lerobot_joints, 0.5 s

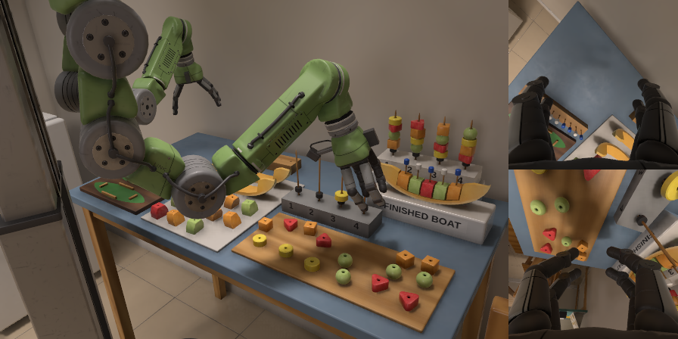R joints 3 -10 45 91 113 138 69, 519 -279 143, 29 -25 -92, 66 75 0, 40, tips 18 -28 146, 18 28 146, -18 28 146, -18 -28 146. L joints 45 -25 74 78 116 153 -127, 362 478 175, 15 14 -98, 94 -31 10, 126, tips 18 74 147, 18 -74 147, -18 -74 147, -18 74 147. Torso joints 718. Base. Camera 37 -910 583, 31 85 -43, 92 -38 -8
{"right_j1.pos": 2.9, "right_j2.pos": -9.9, "right_j3.pos": 45.3, "right_j4.pos": 91.1, "right_j5.pos": 113.3, "right_j6.pos": 137.7, "right_j7.pos": 69.3, "right_grip.pos": 31, "right_thumb_x.pos": 18.2, "right_thumb_y.pos": -27.9, "right_thumb_z.pos": 146.5, "right_index_x.pos": 18.4, "right_index_y.pos": 27.7, "right_index_z.pos": 146.3, "right_middle_x.pos": -18.4, "right_middle_y.pos": 27.7, "right_middle_z.pos": 146.4, "right_ring_x.pos": -18.4, "right_ring_y.pos": -27.6, "right_ring_z.pos": 146.4, "left_j1.pos": 45.2, "left_j2.pos": -25.4, "left_j3.pos": 74.3, "left_j4.pos": 77.5, "left_j5.pos": 116.4, "left_j6.pos": 152.5, "left_j7.pos": -126.8, "left_grip.pos": 100, "left_thumb_x.pos": 18.4, "left_thumb_y.pos": 74.0, "left_thumb_z.pos": 146.6, "left_index_x.pos": 18.4, "left_index_y.pos": -74.1, "left_index_z.pos": 146.5, "left_middle_x.pos": -18.4, "left_middle_y.pos": -74.1, "left_middle_z.pos": 146.5, "left_ring_x.pos": -18.4, "left_ring_y.pos": 74.1, "left_ring_z.pos": 146.5, "t1.pos": 718.4, "forward.pos": 0.0, "left.pos": 0.0, "turn_left.pos": 0.0}

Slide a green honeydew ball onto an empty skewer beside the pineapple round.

{"right_j1.pos": 4.4, "right_j2.pos": -3.6, "right_j3.pos": 40.4, "right_j4.pos": 85.6, "right_j5.pos": 106.1, "right_j6.pos": 139.3, "right_j7.pos": 85.8, "right_grip.pos": 31, "right_thumb_x.pos": 18.2, "right_thumb_y.pos": -28.0, "right_thumb_z.pos": 146.4, "right_index_x.pos": 18.4, "right_index_y.pos": 27.8, "right_index_z.pos": 146.2, "right_middle_x.pos": -18.4, "right_middle_y.pos": 27.6, "right_middle_z.pos": 146.3, "right_ring_x.pos": -18.4, "right_ring_y.pos": -26.8, "right_ring_z.pos": 146.3, "left_j1.pos": 45.2, "left_j2.pos": -25.4, "left_j3.pos": 74.3, "left_j4.pos": 77.5, "left_j5.pos": 116.4, "left_j6.pos": 152.6, "left_j7.pos": -126.8, "left_grip.pos": 100, "left_thumb_x.pos": 18.4, "left_thumb_y.pos": 74.0, "left_thumb_z.pos": 146.6, "left_index_x.pos": 18.4, "left_index_y.pos": -74.1, "left_index_z.pos": 146.5, "left_middle_x.pos": -18.4, "left_middle_y.pos": -74.1, "left_middle_z.pos": 146.5, "left_ring_x.pos": -18.4, "left_ring_y.pos": 74.1, "left_ring_z.pos": 146.5, "t1.pos": 718.4, "forward.pos": 0.1, "left.pos": 0.0, "turn_left.pos": 0.0}
